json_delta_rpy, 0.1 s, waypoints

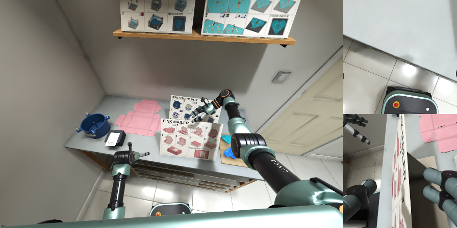R 607 -175 1099, -10 77 -63, 93 -15 -34, 53, tips 0 -36 146, 12 35 147, -12 35 147. L 440 206 928, 41 -1 -91, 13 -99 7, 126, tips 0 75 145, 12 -74 147, -12 -74 147. Base. Head -3 48. Camera 133 -5 1676, 67 -3 -75, -5 -100 0

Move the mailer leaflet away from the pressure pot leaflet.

{"right": {"position": {"x": 1.6, "y": -1.4, "z": -30.3}, "rotation": {"roll": -0.2, "pitch": -0.1, "yaw": -0.1}, "grip": 0.35, "thumb": {"thumb_x": 0.0, "thumb_y": 5.0, "thumb_z": 0.0}, "index": {"index_x": 0.0, "index_y": -5.0, "index_z": 0.0}, "middle": {"middle_x": 0.0, "middle_y": -5.0, "middle_z": 0.0}}, "left": {"position": {"x": -0.3, "y": 0.2, "z": -0.1}, "rotation": {"roll": -0.1, "pitch": 0.3, "yaw": 0.0}}, "base": {"forward": 0.1, "left": 0.2, "turn_left": 0.0}, "head": {"pan": 0.9, "tilt": 0.0}}
